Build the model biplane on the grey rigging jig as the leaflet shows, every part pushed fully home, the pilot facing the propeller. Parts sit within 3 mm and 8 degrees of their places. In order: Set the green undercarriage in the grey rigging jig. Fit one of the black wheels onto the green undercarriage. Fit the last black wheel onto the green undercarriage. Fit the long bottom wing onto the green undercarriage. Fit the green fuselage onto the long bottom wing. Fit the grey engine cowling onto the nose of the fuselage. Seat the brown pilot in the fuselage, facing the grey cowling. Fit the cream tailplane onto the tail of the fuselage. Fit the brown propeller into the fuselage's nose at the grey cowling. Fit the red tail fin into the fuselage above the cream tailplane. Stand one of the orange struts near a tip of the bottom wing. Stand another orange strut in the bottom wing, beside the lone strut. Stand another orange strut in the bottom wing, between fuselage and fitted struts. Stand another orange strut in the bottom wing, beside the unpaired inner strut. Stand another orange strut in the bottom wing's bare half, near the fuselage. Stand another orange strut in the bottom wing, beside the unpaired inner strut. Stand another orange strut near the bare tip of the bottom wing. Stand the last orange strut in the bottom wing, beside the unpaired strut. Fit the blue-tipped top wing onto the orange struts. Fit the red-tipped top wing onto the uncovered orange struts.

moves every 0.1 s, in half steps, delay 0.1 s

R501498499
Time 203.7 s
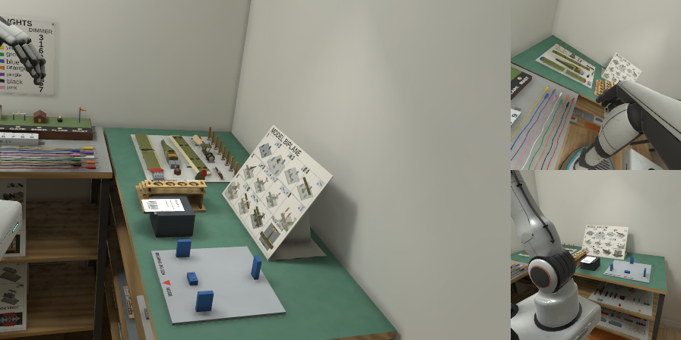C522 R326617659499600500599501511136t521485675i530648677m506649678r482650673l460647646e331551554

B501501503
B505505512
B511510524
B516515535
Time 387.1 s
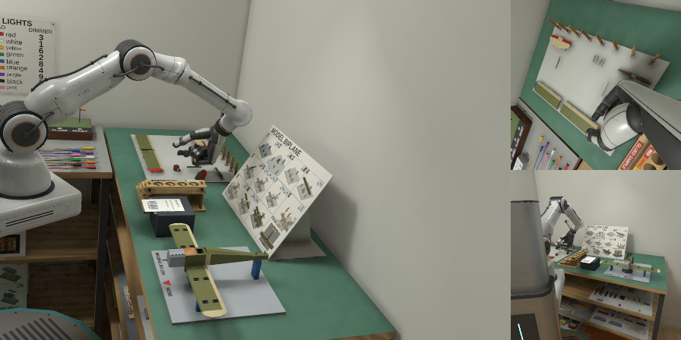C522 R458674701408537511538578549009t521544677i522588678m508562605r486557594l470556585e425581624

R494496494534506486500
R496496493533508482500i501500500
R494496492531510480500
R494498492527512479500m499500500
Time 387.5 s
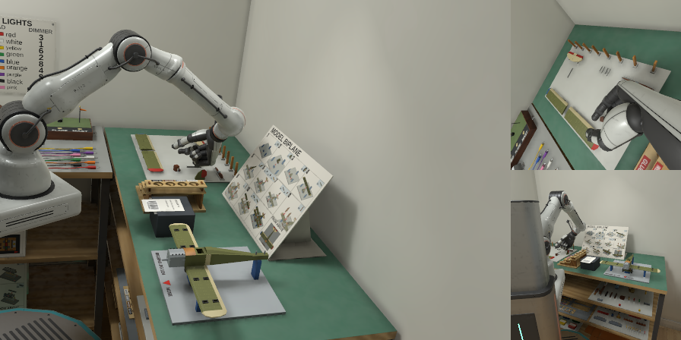C522 R458674701413543525548558566009t521544677i523588678m508562606r486557594l470556585e422573618

R493496493524512476500
R492494494521514473500
R492494494518516470500m499500500
R492496494513516470500i500501500
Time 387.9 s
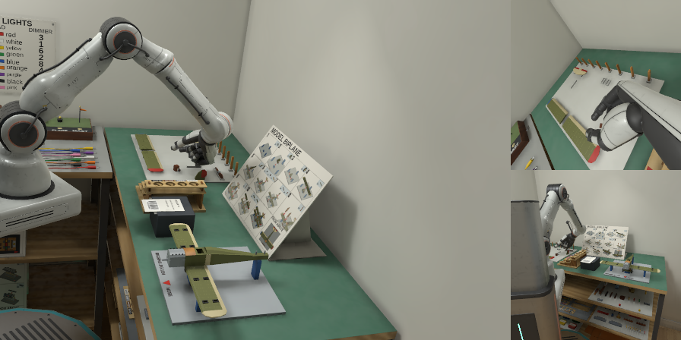C522 R458674701425552541563535569009t521544677i524587678m507562606r486557594l470556585e414564613

R492496494507518470500
R490494496504520467500i501501500
R487494496504520467500
R487502496501518470500
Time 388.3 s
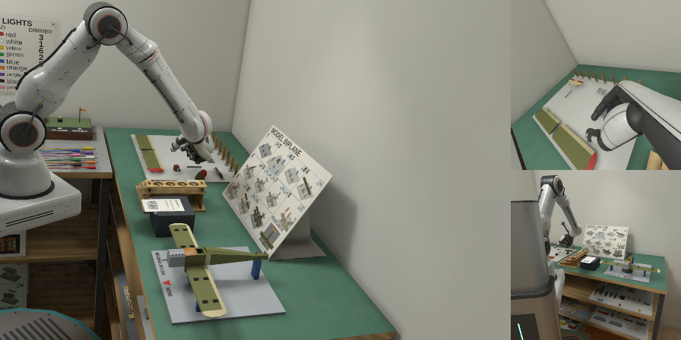C522 R458673701446565554578514561009t521544677i525587678m507562606r486557594l470556585e404556609

R489524497501516473500
R490540499501512479500m499500500
R493546499501508490500
R499536499500504497500
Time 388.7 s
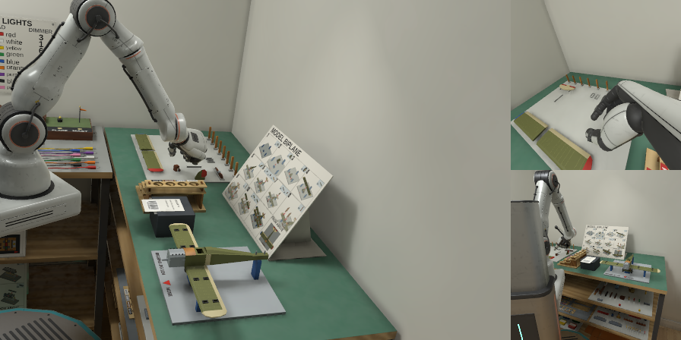C522 R458680700465573559585499552009t521544677i525587678m506562606r486557594l470556585e402555611

R499520499
Ri500501500m499499499
Ri501501500
hold
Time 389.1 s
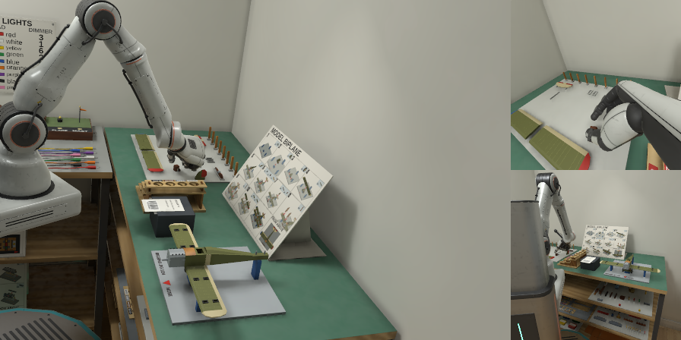C522 R458684700466573559586499551009t521544677i526587678m505562606r486557594l470556585e403556612

Rm499500500
hold
R497498500i500501501m499500500
Ri501501501m498500500
R497498500i501500500
hold
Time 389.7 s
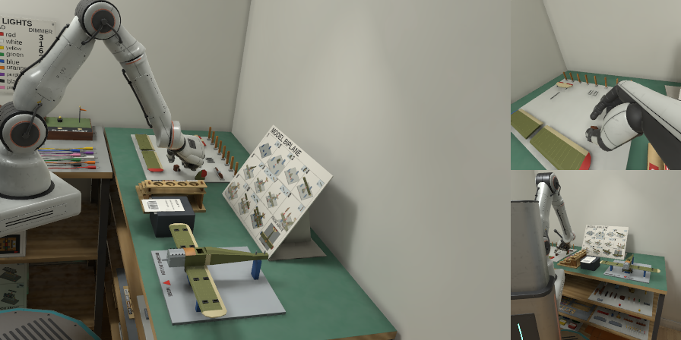C522 R457684701466573559586499551009t521544677i528587678m503562606r486557594l470556585e403556612

Ri500501500m499500500
Ri501501500m498500500
R501506496503500500500
R504518496507502501500i501501500
R504528496
